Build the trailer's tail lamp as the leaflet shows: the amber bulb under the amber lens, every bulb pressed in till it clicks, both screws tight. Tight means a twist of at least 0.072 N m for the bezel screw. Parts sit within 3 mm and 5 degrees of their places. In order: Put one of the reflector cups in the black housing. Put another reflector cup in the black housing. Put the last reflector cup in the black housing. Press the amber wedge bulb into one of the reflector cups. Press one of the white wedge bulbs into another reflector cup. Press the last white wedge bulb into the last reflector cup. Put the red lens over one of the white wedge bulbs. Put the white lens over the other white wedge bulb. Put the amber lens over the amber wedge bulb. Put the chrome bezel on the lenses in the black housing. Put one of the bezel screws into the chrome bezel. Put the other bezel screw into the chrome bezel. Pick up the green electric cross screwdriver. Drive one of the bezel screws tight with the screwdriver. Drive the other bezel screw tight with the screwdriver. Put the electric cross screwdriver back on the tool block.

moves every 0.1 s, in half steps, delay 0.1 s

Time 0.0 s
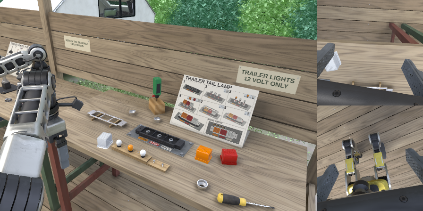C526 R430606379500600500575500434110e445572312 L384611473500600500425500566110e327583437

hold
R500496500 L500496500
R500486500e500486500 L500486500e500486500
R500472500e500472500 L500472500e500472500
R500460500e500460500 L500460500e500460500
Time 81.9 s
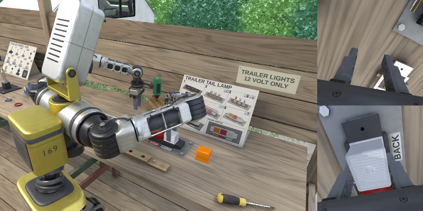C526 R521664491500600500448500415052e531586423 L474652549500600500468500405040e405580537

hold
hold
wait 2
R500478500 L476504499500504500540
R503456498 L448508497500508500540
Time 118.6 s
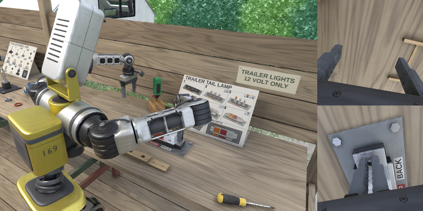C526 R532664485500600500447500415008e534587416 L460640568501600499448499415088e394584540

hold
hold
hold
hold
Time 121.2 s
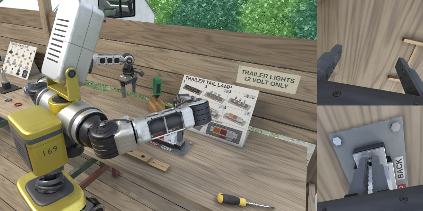C526 R532664485500600500447500415008e534587416 L460640568501600499448499415088e394584540

hold
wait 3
R498500501
R497498499
R496500500
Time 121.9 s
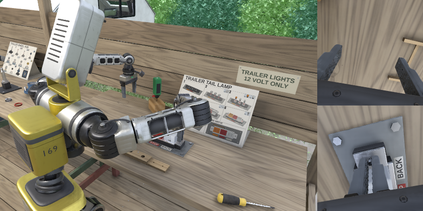C526 R532664485500600500447500415008e534587416 L460640568501600499448499415088e394584540

R497504502
R498510501
R498512501
R498500501
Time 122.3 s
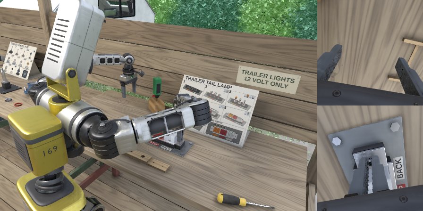C526 R531664485501600500447500415008e534587416 L460640568501600499448499415088e394584540

hold
hold
hold
hold
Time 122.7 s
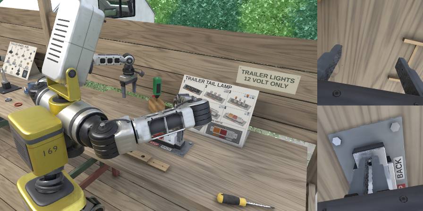C526 R532664485500600500447500415008e534587416 L460640568501600499448499415088e394584540

hold
R497500502
R495498503
hold
R495504503
R495508503
R495510503
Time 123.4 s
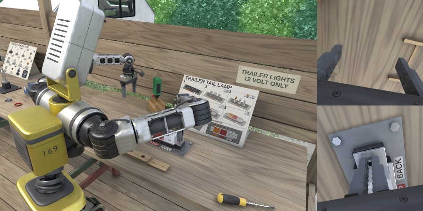C526 R531664485501600499447500415008e534587416 L460640568501600499448499415088e394584540

R498500501500500500500
hold
R498500501501500502500
hold
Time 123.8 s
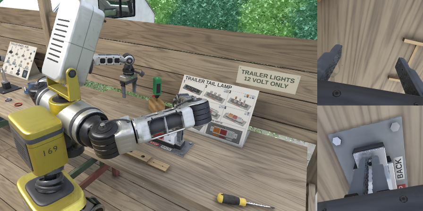C526 R531664485501600499447500415008e534587416 L460640568501600499448499415088e394584540

hold
hold
R497500502501500502511
R495500503
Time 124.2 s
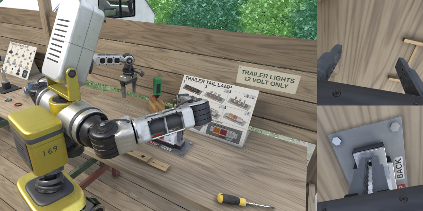C526 R531664485500600500447500415017e534587416 L460640568501600499448499415088e394584540

hold
hold
hold
hold
R502500499503500505505
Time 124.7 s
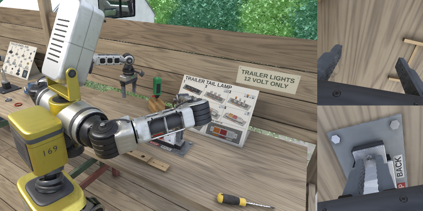C526 R531664485500600500447500415019e534588416 L460640568501600499448499415088e394584540

R503500498508500514500
R503502498511500521500
R503502498513500525500
R502500499515498528500
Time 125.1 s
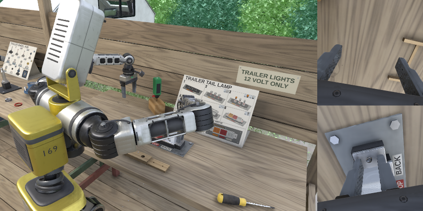C526 R531664485486599507447499415024e536591411 L460640568501600499448499415088e394584540

R503500498513500528500
R503500498509500522500
R502500499508500516500
hold
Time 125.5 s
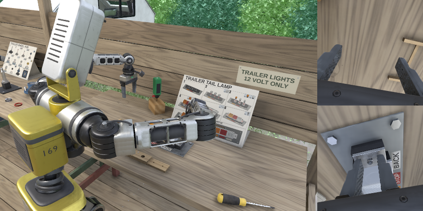C526 R532664485469594515448497415024e538596407 L460640568501600499448499415088e394584540

hold
hold
R500500500500500500476
hold
hold
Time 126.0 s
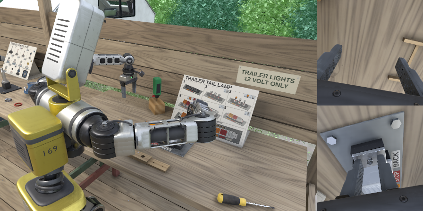C526 R532664485469594516448497415008e538596407 L460640568501600499448499415088e394584540

hold
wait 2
R499498498494500487500
R497498499488500477500
R497498502485500472500
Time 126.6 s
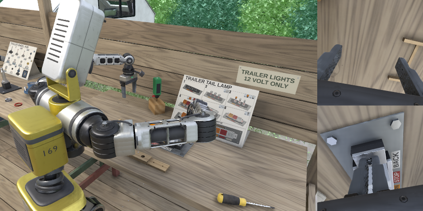C526 R532664484475596513448498415008e537594408 L460640568501600499448499415088e394584540

R497500502485500472500
R497498502486500471500
R498498501487500472500
R500500500492500484500
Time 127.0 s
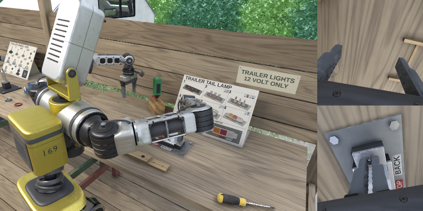C526 R531663485495600503447500415008e535589415 L460640568501600499448499415088e394584540

hold
hold
hold
hold
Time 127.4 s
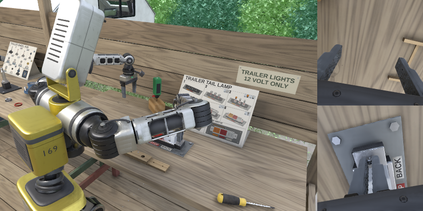C526 R531663485500600500447500415008e535588415 L460640568501600499448499415088e394584540

hold
R498500501
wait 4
R500502500497500499500
R500504500
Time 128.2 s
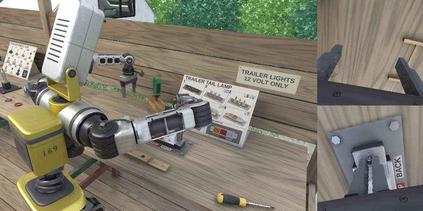C526 R531663485500600500447500415008e534588416 L460640568501600499448499415088e394584540

R500508500
R500510500
R500512500
R500500500
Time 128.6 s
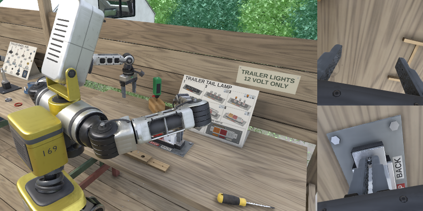C526 R531664485501600499447500415008e534588416 L460640568501600499448499415088e394584540

hold
hold
hold
hold
hold
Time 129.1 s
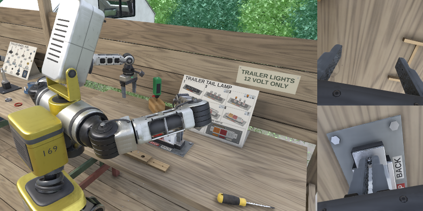C526 R531664485500600499447499415008e534588416 L460640568501600499448499415088e394584540

R502500499
R504498500
R506500499501500497500
R502504499
R500510500
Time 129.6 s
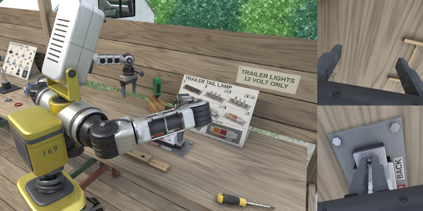C526 R532664485502600500447500415008e534588416 L460640568501600499448499415088e394584540

R500512500
R500500500
hold
hold
